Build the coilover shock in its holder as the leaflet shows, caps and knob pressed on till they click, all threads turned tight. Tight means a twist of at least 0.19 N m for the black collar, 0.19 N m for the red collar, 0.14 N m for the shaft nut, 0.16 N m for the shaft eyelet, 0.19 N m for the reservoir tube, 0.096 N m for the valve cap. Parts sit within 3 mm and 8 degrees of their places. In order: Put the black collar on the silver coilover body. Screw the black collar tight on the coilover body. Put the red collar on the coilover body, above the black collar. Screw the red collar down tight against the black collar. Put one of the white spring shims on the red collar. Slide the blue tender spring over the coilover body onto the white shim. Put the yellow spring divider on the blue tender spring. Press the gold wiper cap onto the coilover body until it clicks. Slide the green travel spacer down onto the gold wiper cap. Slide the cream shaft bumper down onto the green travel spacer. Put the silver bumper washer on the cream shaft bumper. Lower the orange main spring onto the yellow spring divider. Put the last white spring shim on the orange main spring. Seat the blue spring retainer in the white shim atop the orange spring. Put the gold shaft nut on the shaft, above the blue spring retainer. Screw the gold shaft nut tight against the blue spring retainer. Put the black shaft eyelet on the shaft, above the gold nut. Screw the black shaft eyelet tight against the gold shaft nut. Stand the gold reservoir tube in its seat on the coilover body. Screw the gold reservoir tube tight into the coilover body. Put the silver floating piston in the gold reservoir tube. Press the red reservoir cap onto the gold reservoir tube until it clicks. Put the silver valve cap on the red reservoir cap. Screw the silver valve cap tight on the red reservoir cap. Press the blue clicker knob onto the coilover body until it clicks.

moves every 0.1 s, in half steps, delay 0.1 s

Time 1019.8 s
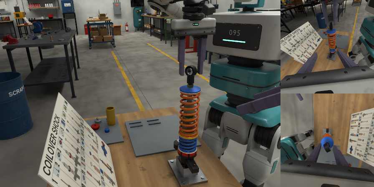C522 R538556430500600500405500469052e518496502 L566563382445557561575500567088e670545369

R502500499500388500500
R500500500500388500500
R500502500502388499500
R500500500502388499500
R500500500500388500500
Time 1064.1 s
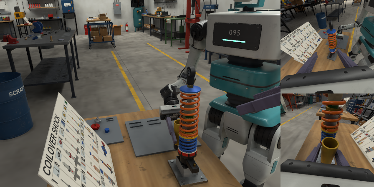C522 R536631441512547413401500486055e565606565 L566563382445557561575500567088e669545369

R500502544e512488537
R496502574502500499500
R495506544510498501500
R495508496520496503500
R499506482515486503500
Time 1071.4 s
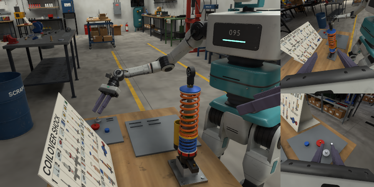C522 R430641535452562438421500561032e536585582 L566563382445557561575500567088e670545369

hold
hold
hold
R500518500
R500538500
R499544498
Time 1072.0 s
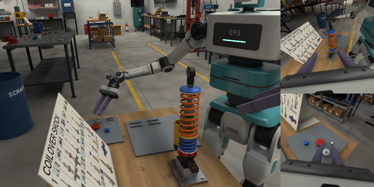C522 R430646535452562438421500561032e535586580 L566563382445557561575500567088e670545369

R498536501
R500520500
hold
hold
R500500500500500500474
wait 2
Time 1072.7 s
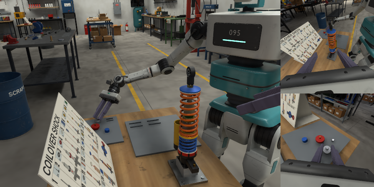C522 R429650535452562438421500561032e534587577 L566563382445557561575500567088e669545369

hold
hold
hold
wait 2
R502476499
R505452497e512492525
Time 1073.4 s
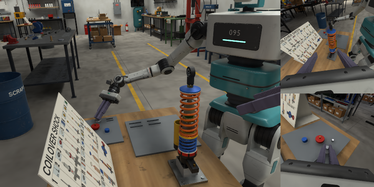C522 R430648535452562438421500561012e535587578 L566563382445557561575500567088e670545369

R517442486500496500500e520490530
R535448469500492500500e526492534
R555458451500490500500e536496535
R574468432499486498500
R586468421498484501500
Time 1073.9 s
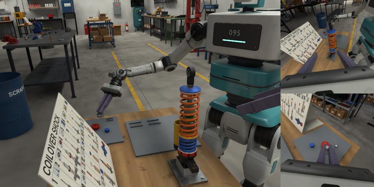C522 R441635524456562435417500556012e543585588 L566563382445557561575500567088e669545369

R592466415498480501500
R593464417497474499500
R590462424499468498500e507494508
R587462430499458498500
R584460434500450500500
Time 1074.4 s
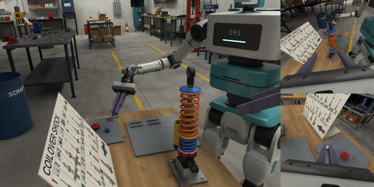C522 R467626503475562426405500532012e548583592 L566563382445557561575500567088e669545369

R582456437498442501500
R580452443497438499500
R580452443499442498500
R583454439500452500500
R587454434498464501500e471504473
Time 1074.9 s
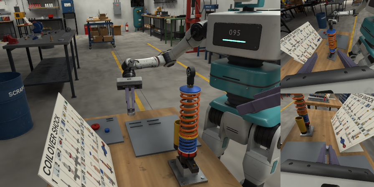C522 R487615488512562423401501485012e535579588 L566563382445557561575500567088e670545369

R589456431498474501500e480510472
R592458427499484498500e484512472
R594460423499490498500
R597466420497494499500
R595474421497496499500
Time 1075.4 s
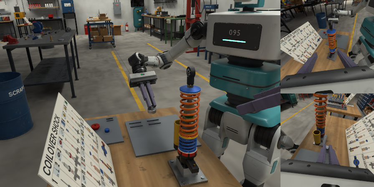C522 R513604468526562426406500467012e531582580 L566563382445557561575500567088e669545369

R588486427
R576498436e503536448
R557506451
R539506467
R520504482
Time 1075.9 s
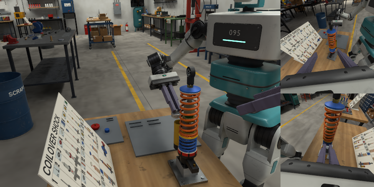C522 R533602451527562426406500466012e531590568 L566564382445557561575500567088e669545369

R506502494500498500500
R500500500
hold
hold
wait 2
R498512501
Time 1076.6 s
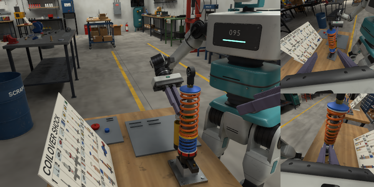C522 R535602450528562426406500465012e531591567 L566563382445557561575500567088e669545369

R499522503
R501522502
R500516500
R500510500
hold
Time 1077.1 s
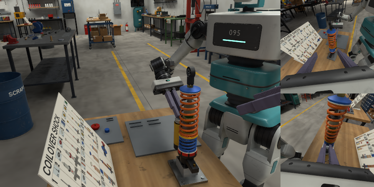C522 R535607450528562426406500465012e533591568 L566563382445557561575500567088e669545369

hold
R500514500
R500528500
R500528500
R499520503
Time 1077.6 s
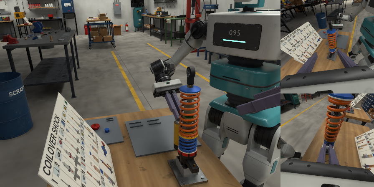C522 R535611450528561426406500465012e534592569 L566563382445557561575500567088e669545369

hold
hold
hold
R500502500501500502510
R500502500500500500505
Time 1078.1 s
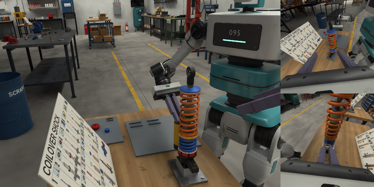C522 R535613450527561426406500465012e535592569 L566563382445557561575500567088e669545369

hold
hold
R499500503
hold
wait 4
R496482509
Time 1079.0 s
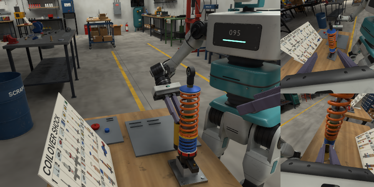C522 R535613450528561426406500465017e535592570 L566563382445557561575500567088e669545369

R488466519501502502507
R472472527501506502500
R455492535502510499518
R433508547502514499500e509478543
R415518560503518501531e515474551
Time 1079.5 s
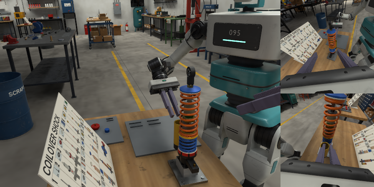C522 R527608457523562425404500471025e534587577 L566563382445557561575500567088e669545369

R402522567503520501500e514470552
R394522572503522501514e513470548
R392524573503524501500
R392526573503528501503
R391528571504534500500
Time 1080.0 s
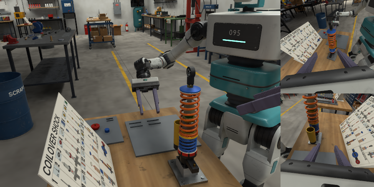C522 R496615478505564423400500494065e538580589 L566563382445557561575500567088e670545369

R387530569504542500500
R386530567504548500500e518502511
R386532567505554502500
R389532568506556499500
R388528570506558499500
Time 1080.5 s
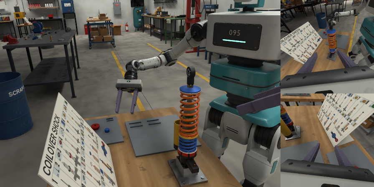C522 R468623495475567430406500534065e541579592 L566563382445557561575500567088e670545369

R388524575504560500500
R394524576503558498500e498524476
R403524571503554498500
R412526559503548498500
R429538538503534498500
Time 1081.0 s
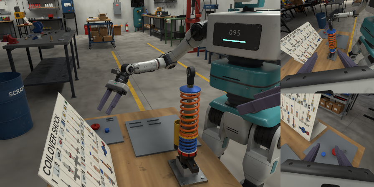C522 R439629515446570453435501576065e539584585 L566563382445557561575500567088e670545369

R448550518502522499500
R466552501502512499500
R482544492
R492524491
R500508496501500502500
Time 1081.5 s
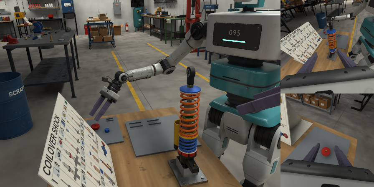C522 R428642518441571462446500584065e535588577 L566563382445557561575500567088e669545369

hold
hold
R499498498
hold
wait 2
R500524500
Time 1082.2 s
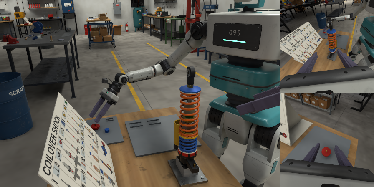C522 R428641518440571462447500584065e536589577 L566563382445557561575500567088e669545369

R499546498
R499550498
R500540500
R500524500
hold
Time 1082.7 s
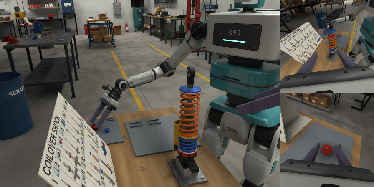C522 R428652518441571462446500584065e536591573 L566563382445557561575500567088e669545369

hold
R500500500500500500473
hold
hold
hold
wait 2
